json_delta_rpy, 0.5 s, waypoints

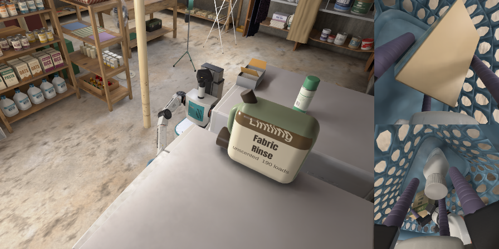R 730 60 244, 0 5 -100, -86 -50 -2, 72. L 872 262 122, 73 18 -66, 68 -33 66, 116. Camera 1839 1032 2111, -63 -42 -65, -59 81 5

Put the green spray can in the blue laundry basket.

{"right": {"position": {"x": -0.3, "y": -0.5, "z": 31.3}}, "left": {"position": {"x": -11.9, "y": -3.3, "z": 25.4}, "rotation": {"roll": -0.2, "pitch": -0.1, "yaw": 0.0}}}
